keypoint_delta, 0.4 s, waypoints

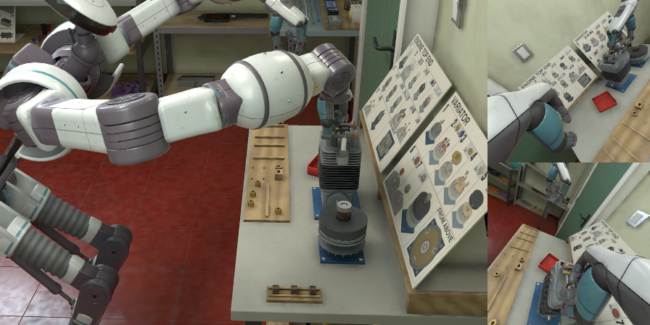R 208 677 1329, 2 100 3, 42 -3 91, 3, tips 24 40 133, 27 73 135, 9 54 84. L 127 610 1746, 0 100 0, -92 0 39, 11, tips 21 -36 153, 23 -80 155, 9 -54 93. Base. Camera 896, -1 49 87, 100 1 0

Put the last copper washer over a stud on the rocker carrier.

R500501500498499496502499504t500499500i500501500m500500499 L500500501503501498495501501t500500500i500500500m500500500 B500500500
